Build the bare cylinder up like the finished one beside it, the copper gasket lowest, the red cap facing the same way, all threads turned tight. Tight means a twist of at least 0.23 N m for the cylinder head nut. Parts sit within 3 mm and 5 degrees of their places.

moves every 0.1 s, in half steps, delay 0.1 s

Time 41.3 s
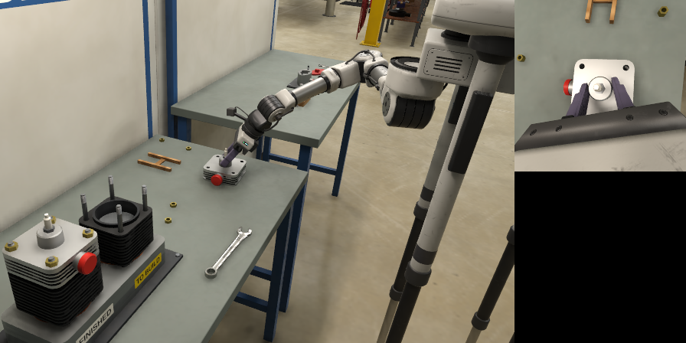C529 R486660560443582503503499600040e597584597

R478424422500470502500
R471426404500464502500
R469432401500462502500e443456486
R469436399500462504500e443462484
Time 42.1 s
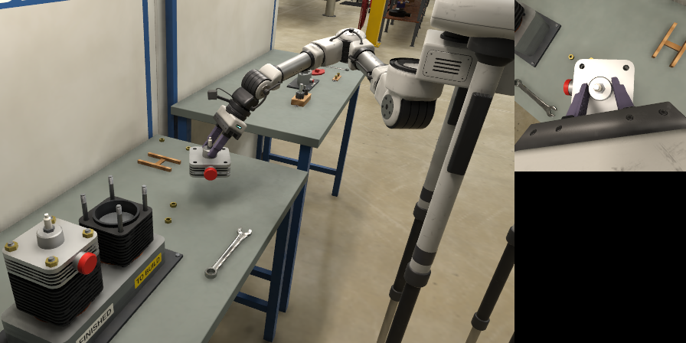C529 R475635523449582475456500590040e574569590

R473436404500462502500e432492471
R473436404498464502500e432496469
R473438404498464502500e430498465
R473438404498464502500
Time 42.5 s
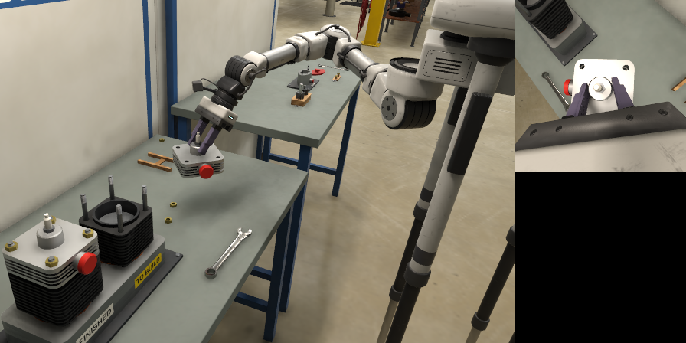C529 R469623503458582462433500574040e559568584

R473438404500464502500
R475438404500462502500
R475440402498462502500
R473446402498462502500
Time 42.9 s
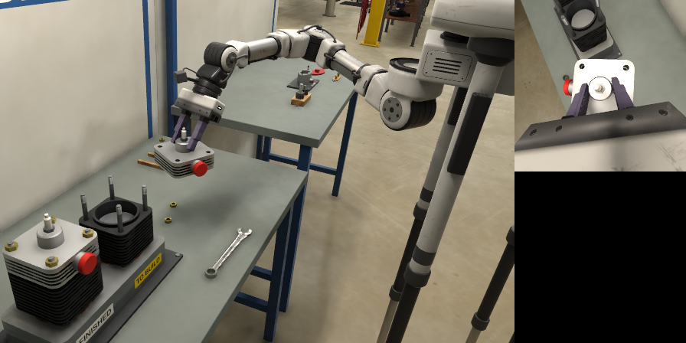C529 R464613485468583453417500556040e547568576

R471452402498464502500
R473458402498464502500
R475466404498466502500
R478476416500470502500
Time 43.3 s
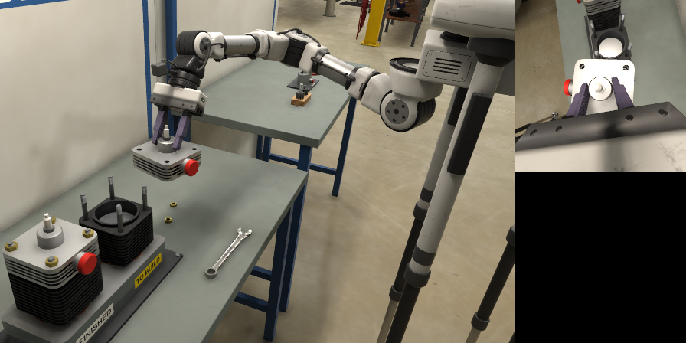C529 R457604462484582445404500528040e528570555

R481484434500476502500
R489490455498484500500
R494492473498490500500
R499492490
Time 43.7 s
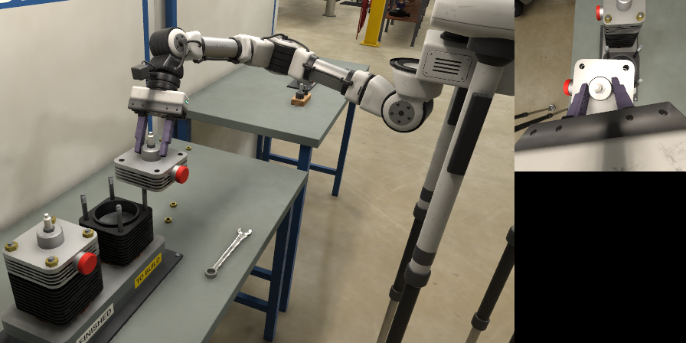C529 R454602449492582443401500513040e522571545

R500492498
hold
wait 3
R502490502
hold
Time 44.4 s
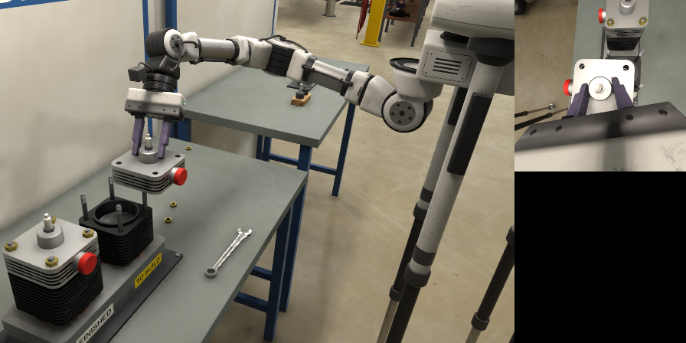C529 R453602448493582443401500512040e521571544

hold
hold
R484494493
R467494482
R454496473
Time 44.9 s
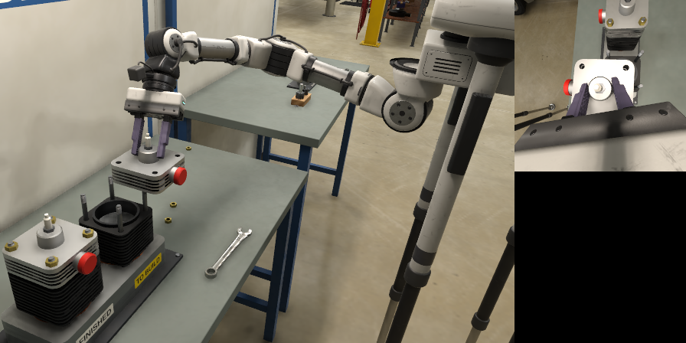C529 R451602447493582443401500512040e519572540

R448498468
R448498470
R454496473
R471500484
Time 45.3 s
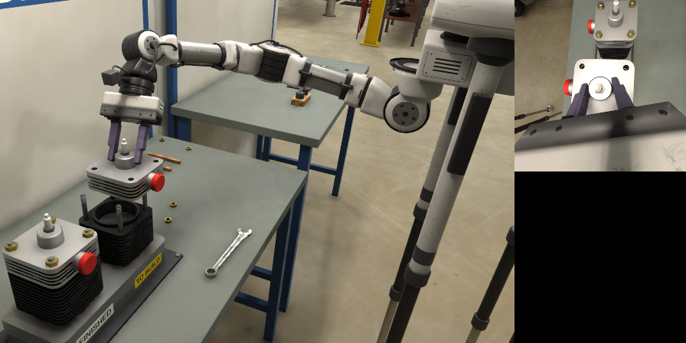C529 R441603440494582443401501511040e515573526

R486504493
R498502502
hold
hold
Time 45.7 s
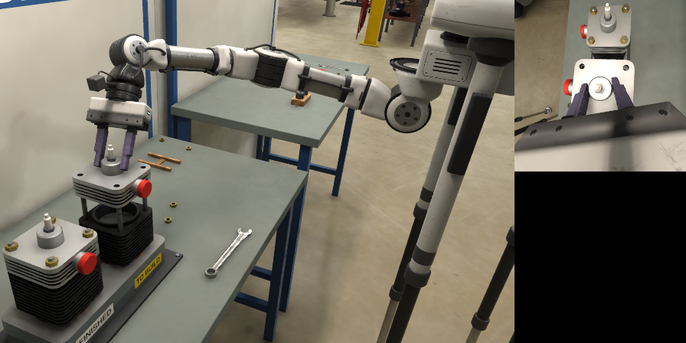C529 R438605439494582443401500512040e514574524

R502492500
hold
R502496502
R502500502
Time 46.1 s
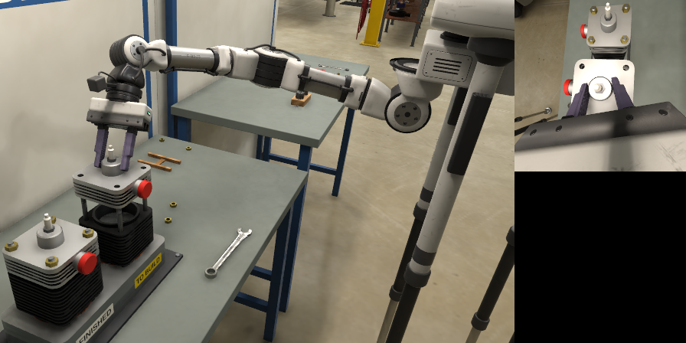C529 R438605438494582443401500512040e514574524

R502504502
R502504502
R502504502
R502504502
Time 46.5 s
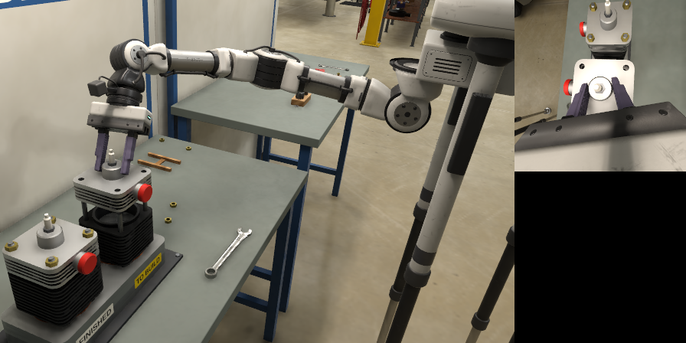C529 R438608438494582443401500512040e514575524

R502504502
R502504502
R502502502
R502502500
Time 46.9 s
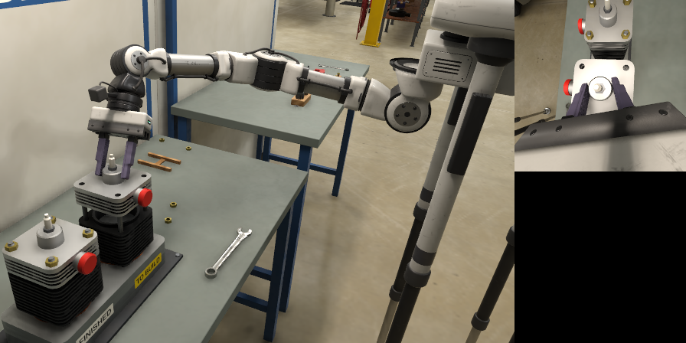C529 R438611438494582443401500512040e514577525

R502502500
R502504500
R502504502
R502504502
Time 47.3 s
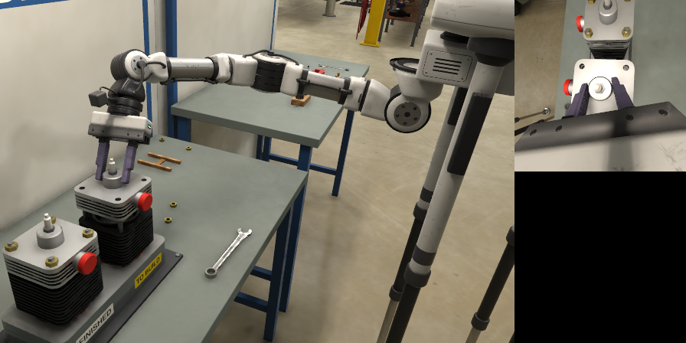C529 R438613438494582443401500512040e514578525

R502504502
R502504502
R502504502
R502502502
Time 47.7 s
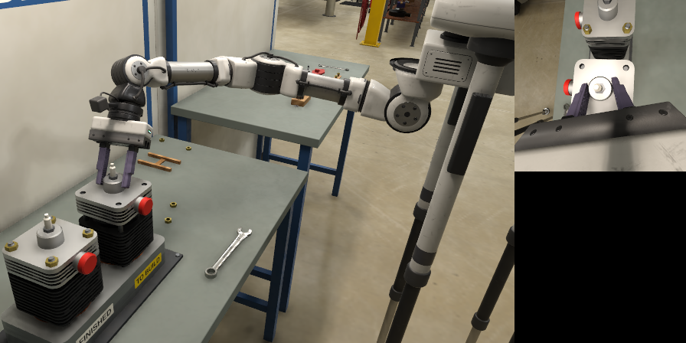C529 R438616438494582443401500512040e514579525

R502502502
R502504502
R502504502
R502504502
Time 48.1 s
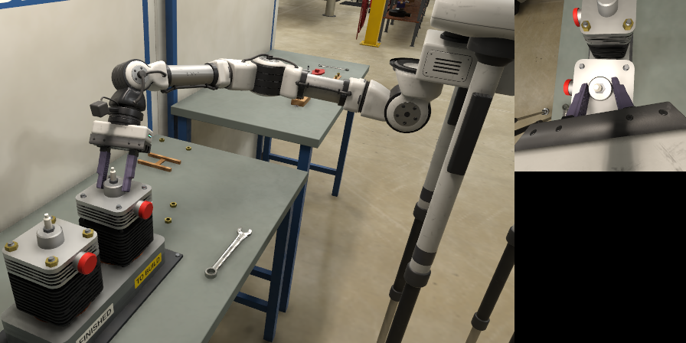C529 R438618438494582443401500512040e514580526

R502504502
R502504500
R502506500
R502510500
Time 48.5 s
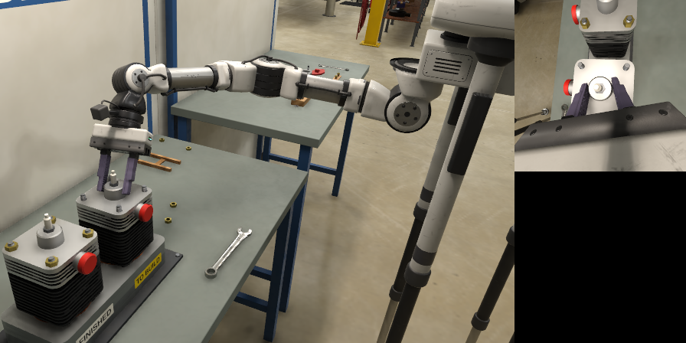C529 R438619438493581442401500512040e513581526

R500494502
hold
hold
R502494500
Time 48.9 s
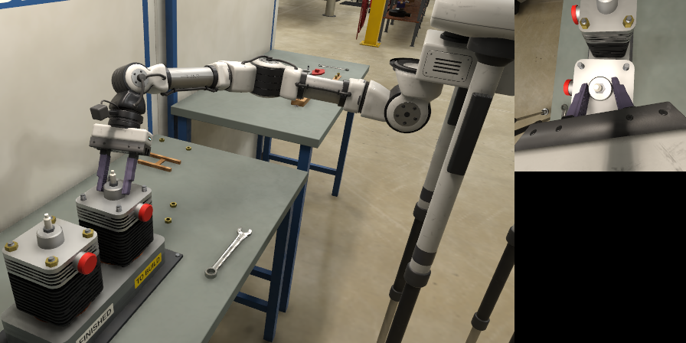C529 R437619439493582442401500512040e514581526

hold
hold
R502492502
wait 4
R500498500500500500519
hold
hold
hold
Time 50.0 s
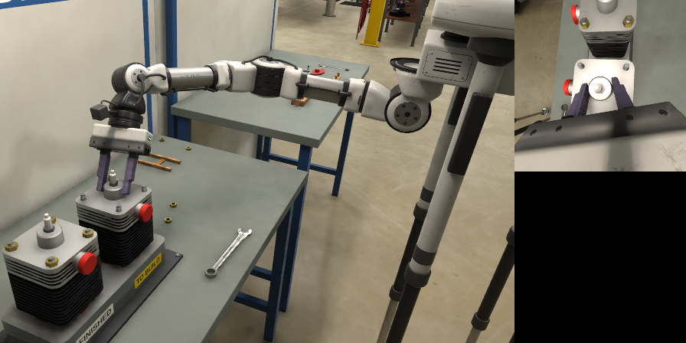C529 R437619438493582443401500512043e513581526

hold
hold
hold
hold
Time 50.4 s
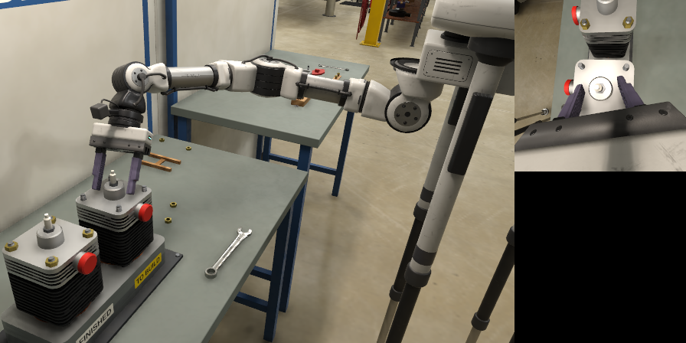C529 R437619438493582442401500512059e513581526

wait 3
R500502500
hold
R500502500
hold
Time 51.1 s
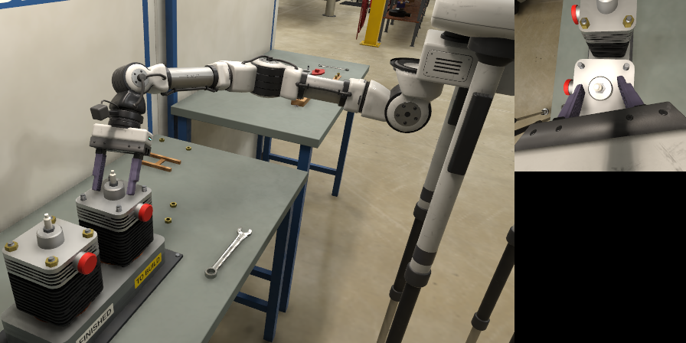C529 R437619439493582443401500512059e513581526

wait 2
R500480504
R501460508
R503438516
R505426520
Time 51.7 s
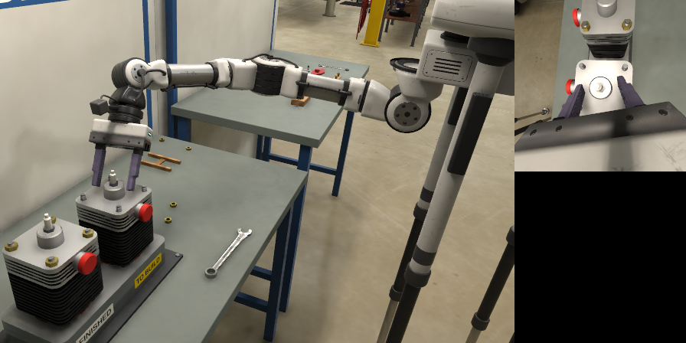C529 R438614440494582443401500512059e514578526

R503422518
R501430512
R502448506
R500466502
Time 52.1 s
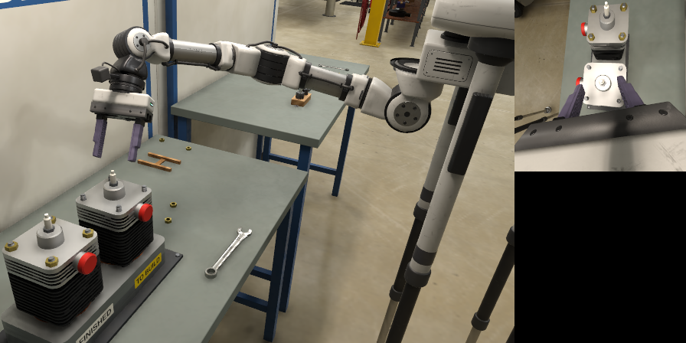C529 R438600443493582442401500512059e515572527

R500486500
hold
R500500500
hold
B501500500
B509500500
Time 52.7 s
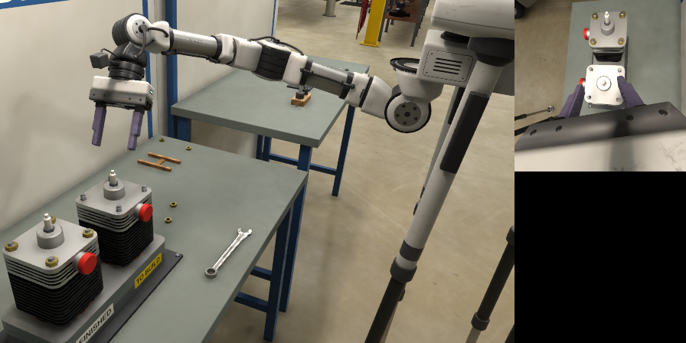C529 R438596443494582442401500512059e515570526

B523499500
B539498500
B551498501
B557498501
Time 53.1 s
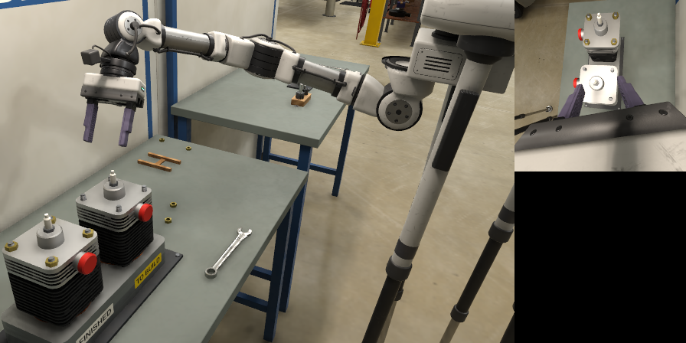C529 R429596448493582443401500512059e502570531

B557498501
B550498501
B537498500
B520499500
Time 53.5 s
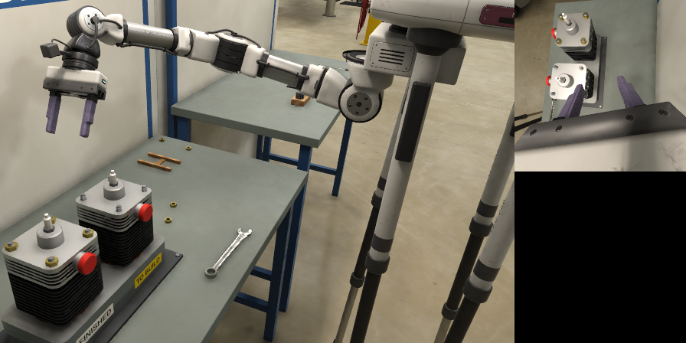C529 R407596456494581442401501511059e483570540

hold
hold
hold
hold
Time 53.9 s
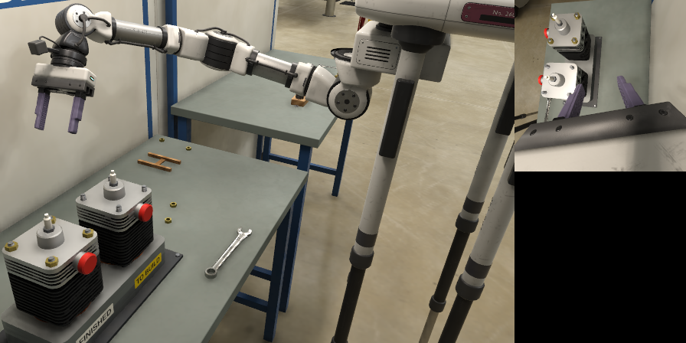C529 R406596457494582442401500511059e482570540

hold
hold
hold
R513520509504498500472
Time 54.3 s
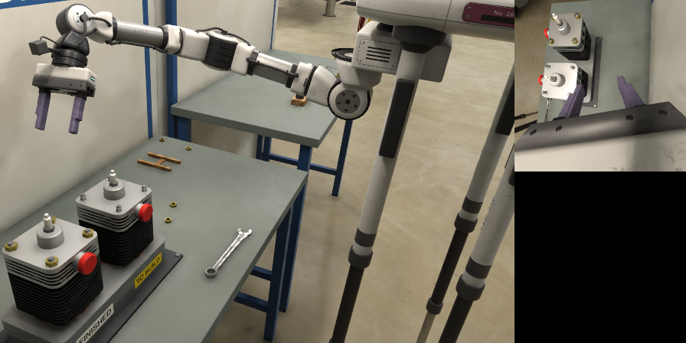C529 R405596457494582442401500511059e482570540

R531542520510494499500
R550566534516490497500
R559580541520488498500
R565590545524488498500
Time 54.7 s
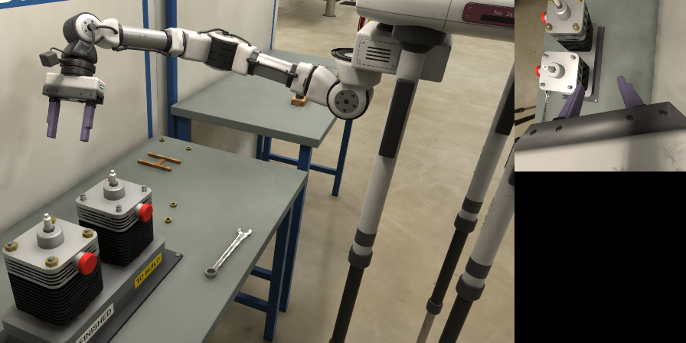C529 R412606462497586449400500507053e484572549

R567592545524486498500
R567590545524486500500
R567590545524486500500
R567590545524488500500
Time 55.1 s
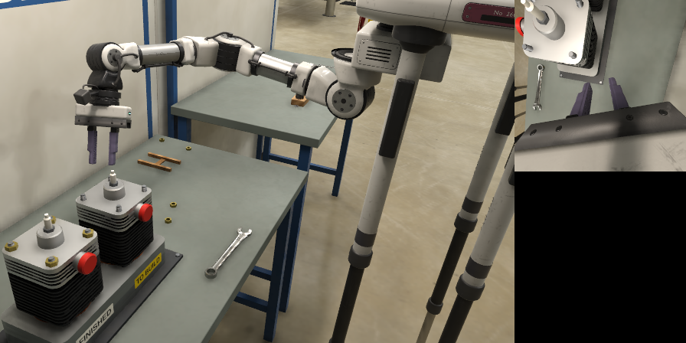C529 R426625471501594465400500497031e487575559

R567590545524488500500
R567588545524486502500
R565588545522486502500
R563586545522488502500
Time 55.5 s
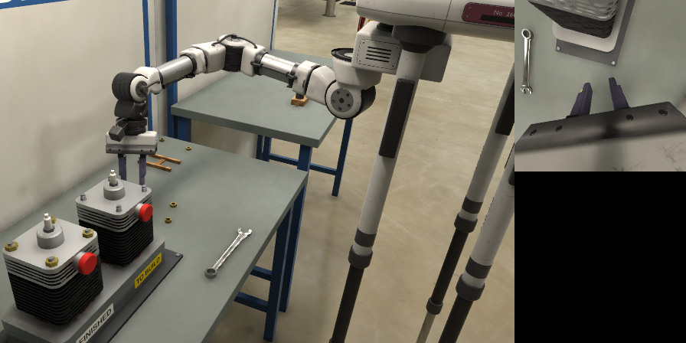C529 R440643481502598482401500488031e491577566

R561584543522488504500
R553572536520488504500
R542556529516492501500
R528538522510494501500
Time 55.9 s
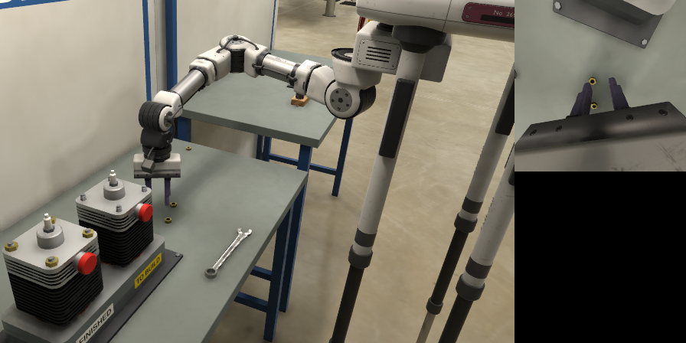C529 R451660489500600496402500480031e492578568

R519524513506496500500
R510512507
R502504502502500500500
hold
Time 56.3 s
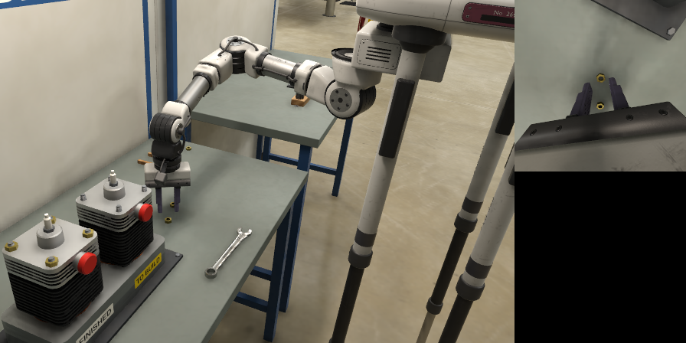C529 R455664492500600500403500478031e492579569

hold
R498516500
R498530500
R498534500
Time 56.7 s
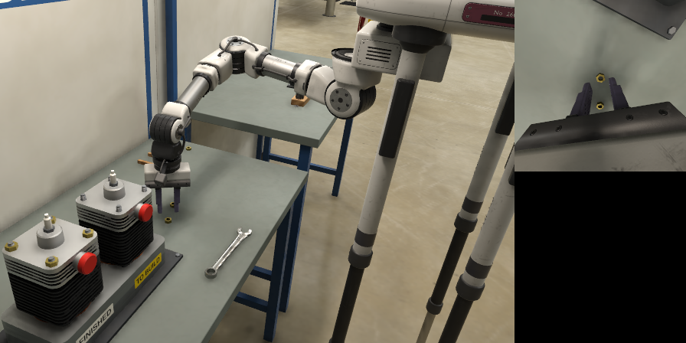C529 R454666492500600501403500478031e492580568

R498528500
R500522498
R500516498
R500508500
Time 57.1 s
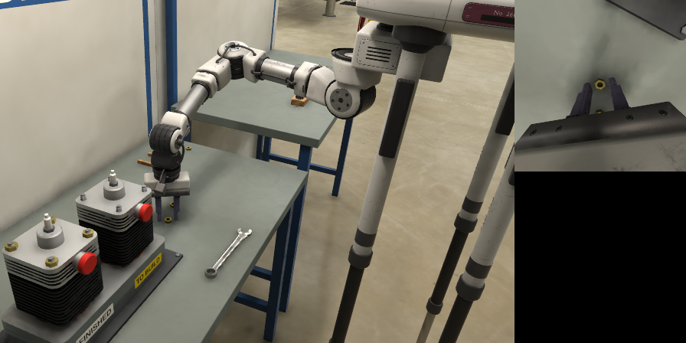C529 R454672491500600500403500478031e491583568

hold
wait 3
R500500500500500500468
hold
hold
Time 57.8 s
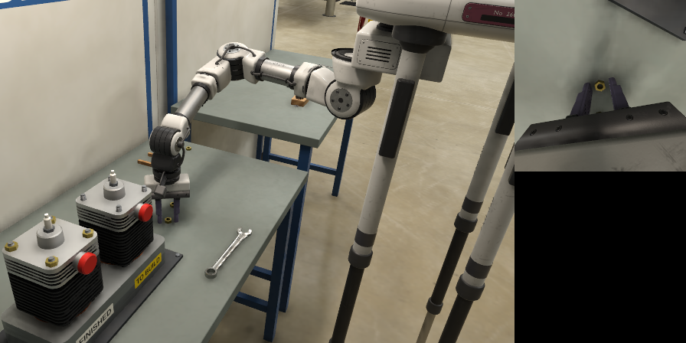C529 R454672491500600500403500478031e491583568

hold
hold
hold
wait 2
R498476496500496500500
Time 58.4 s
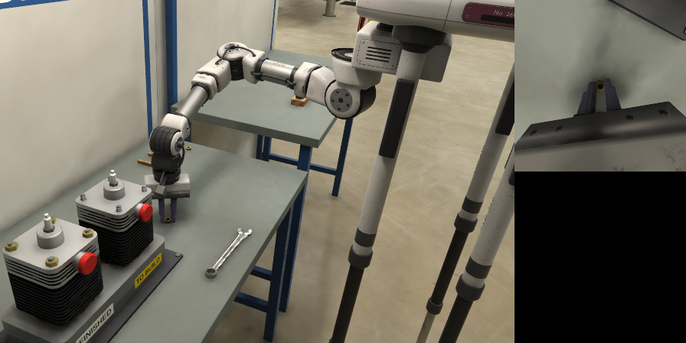C529 R454672491500600500403500478016e491583568

R495450490500490500500
R486424475500476500500
R479412458500460500500
R474404450500452500500
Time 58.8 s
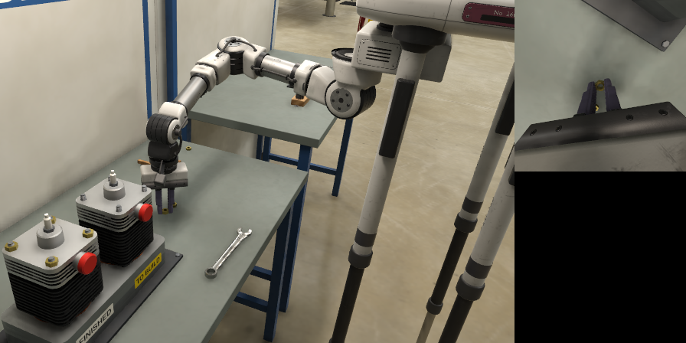C529 R451659487500600500408500462016e490576565

R472404448500448500500
R472402448500448500500
R472402446500448500500
R472404446500448500500
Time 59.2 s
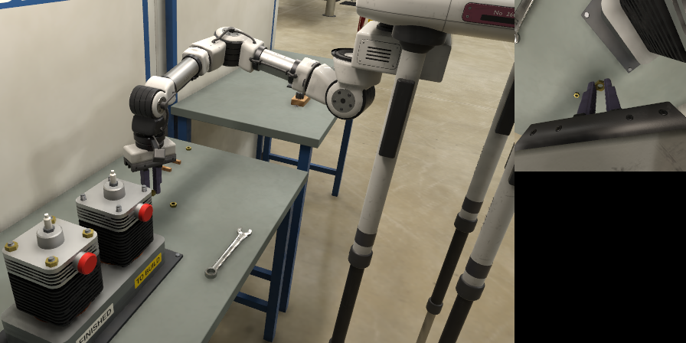C529 R446638476500600500428500431016e487569555

R472404448502448500500
R472404448502448500500
R470404446500446500500
R470406442500444500500
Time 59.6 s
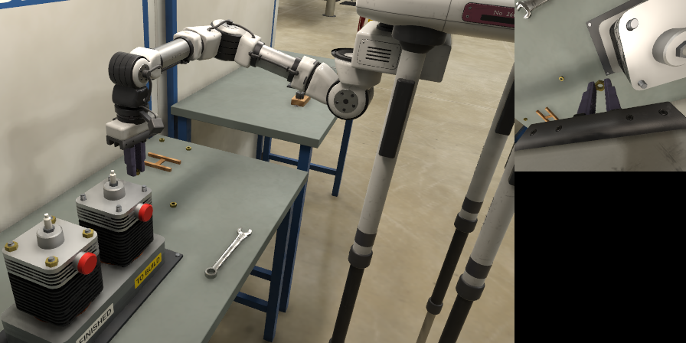C529 R440618464500600500459501409016e484563543

R467410439500442500500
R463422429500436500500
R458442421500432502500
R456486416500434502500
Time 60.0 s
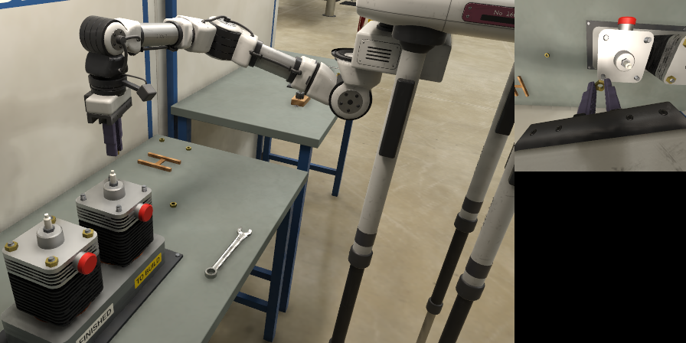C529 R433602450501600500503500400016e482559523

R456526420500440502500
R463548435500452502500
R472550450500464502500
R482540471500478502500
